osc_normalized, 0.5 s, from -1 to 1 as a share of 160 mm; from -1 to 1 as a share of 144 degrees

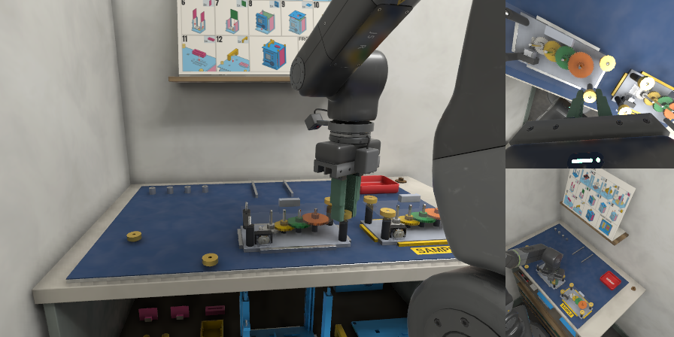R 356 121 870, 0 0 -100, 77 -63 0, 22. Base. Camera -165 143 1074, 94 25 -25, 26 -97 0

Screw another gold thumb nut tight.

[0.004, -0.005, -0.002, 0.001, 0.000, 0.332, 0.32, 0.000, 0.000, 0.000]
